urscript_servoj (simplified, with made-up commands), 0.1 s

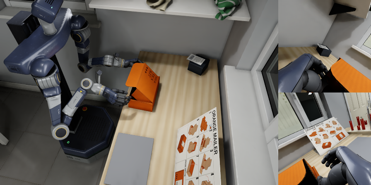R joints 62 32 -105 132 -32 -80 124, 474 -113 949, 76 47 -44, 59 -79 16, 34, tips 15 23 124, 21 72 125, 4 71 125, -13 72 121, -28 74 109. L joints -5 -4 -15 122 -41 -51 105, 513 141 922, 83 -41 -38, -49 -86 -14, 2, tips 16 -41 122, 21 -60 125, 4 -57 124, -13 -61 121, -27 -57 109. Torso joints 486. Base. Camera 723 -834 1872, -15 63 -76, 97 22 -1
right: servoj([1.0751, 0.5654, -1.8296, 2.2990, -0.5572, -1.3891, 2.1630])
right: rq_move(165)
right: set_thumb([0.015, 0.023, 0.124])
right: set_index([0.021, 0.072, 0.125])
right: set_middle([0.004, 0.071, 0.125])
right: set_ring([-0.013, 0.072, 0.121])
right: set_little([-0.028, 0.074, 0.109])
left: servoj([-0.0946, -0.0622, -0.2612, 2.1344, -0.7225, -0.8878, 1.8330])
left: rq_move(250)
left: set_thumb([0.016, -0.041, 0.122])
left: set_index([0.021, -0.060, 0.125])
left: set_middle([0.004, -0.057, 0.124])
left: set_ring([-0.013, -0.061, 0.121])
left: set_little([-0.027, -0.057, 0.109])
set_torso([0.486])
set_base([0.000, 0.000, 0.0000])

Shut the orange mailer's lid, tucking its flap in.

right: servoj([1.1486, 0.6953, -1.7452, 2.3329, -0.2772, -1.3006, 2.0270])
right: rq_move(150)
right: set_thumb([0.015, 0.019, 0.124])
right: set_index([0.021, 0.075, 0.125])
right: set_middle([0.004, 0.075, 0.125])
right: set_ring([-0.013, 0.076, 0.121])
right: set_little([-0.028, 0.078, 0.109])
left: servoj([-0.0959, -0.0602, -0.2628, 2.1304, -0.7186, -0.8878, 1.8299])
left: rq_move(254)
left: set_thumb([0.014, -0.046, 0.121])
left: set_index([0.020, -0.054, 0.123])
left: set_little([-0.027, -0.058, 0.109])
set_base([0.000, 0.000, 0.0001])
